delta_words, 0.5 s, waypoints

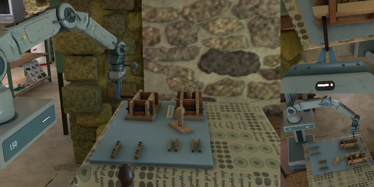R -115 456 1483, 0 100 0, -22 0 -97, 11. Camera 1249, -1 29 96, 100 3 0

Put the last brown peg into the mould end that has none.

R right 45 near 11 close 11
